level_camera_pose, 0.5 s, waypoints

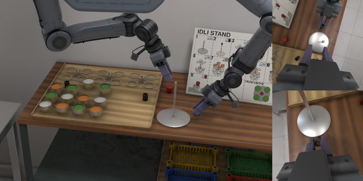R 266 1009 1564, -59 80 10, 15 -1 99, 21. L 140 861 1590, 43 90 -3, -8 0 -100, 35. Base. Camera 1057, 1 51 86, 100 -2 0
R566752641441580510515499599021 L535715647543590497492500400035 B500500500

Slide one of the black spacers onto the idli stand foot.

R560728641440580510515499599015 L509725677543587525549500413035
